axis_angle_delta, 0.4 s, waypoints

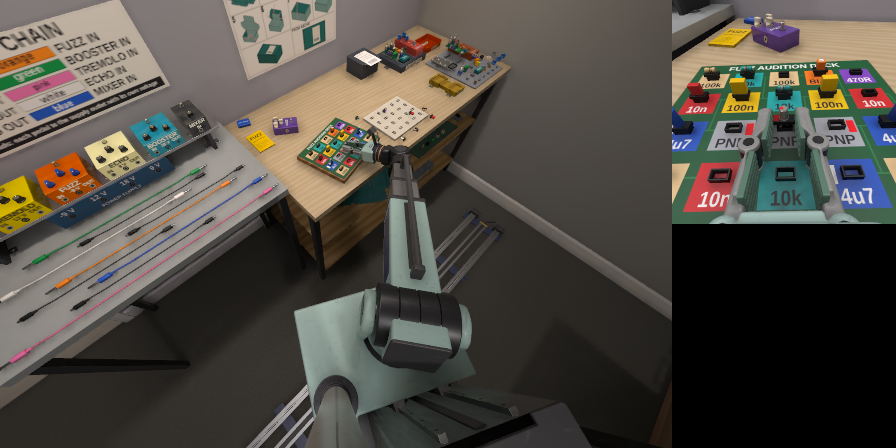R 758 -108 49, 73 64 -26, 66 -75 0, 20. Base. Camera 18 152 790, 47 -13 -87, -27 -96 0

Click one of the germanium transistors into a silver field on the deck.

position: 0.0 0.0 -0.1; gripper: 3.5
base: 0.0 0.0 0.0
